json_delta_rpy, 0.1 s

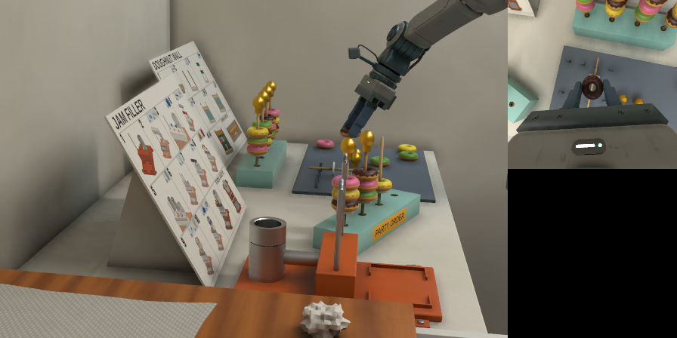R 546 -111 121, 50 2 -86, 4 -100 1, 40. Base. Camera 923 1522 485, -10 -96 -27, -100 9 2

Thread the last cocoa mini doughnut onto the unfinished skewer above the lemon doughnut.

{"arm": {"position": {"x": -3.5, "y": 21.8, "z": 8.8}, "grip": 0.35}}
